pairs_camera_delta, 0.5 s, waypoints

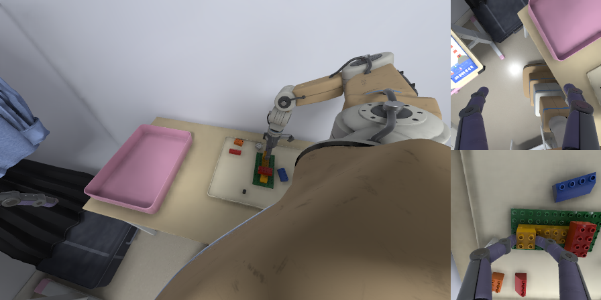R 207 18 752, 0 63 78, -23 76 -61, 25, tips 0 -22 145, 0 21 145. L -408 145 268, 0 63 78, 71 -55 44, 126, tips 0 75 146, 0 -74 147. Base. Head -45 51. Camera 1390, 0 -63 -78

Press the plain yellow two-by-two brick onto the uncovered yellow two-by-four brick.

R: position x=+1 y=-2 z=-3 rotation rx=+0.0 ry=+0.1 rz=-0.1 grip=+6 thumb thumb_x=+0 thumb_y=-3 thumb_z=+0 index index_x=+0 index_y=+3 index_z=+0 | L: position x=+0 y=+0 z=+0 | base forward=+0 left=+0 turn_left=+0.0
